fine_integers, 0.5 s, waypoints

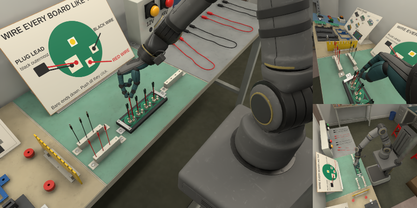R 437 82 125, -22 36 -91, 84 54 1, 0, tips 13 33 104, 14 46 106, 5 37 58. Base. Camera 18 404 635, 47 -49 -73, -75 -66 -4
43690,8186,12509,-13176,-24157,-3051,0,1293,3290,10420,1356,4599,10555,523,3672,5812,0,0,0

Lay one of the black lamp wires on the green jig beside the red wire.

43704,8191,14097,-13171,-24160,-3054,0,1290,3663,10331,1383,4327,10456,517,3668,5884,1,0,1
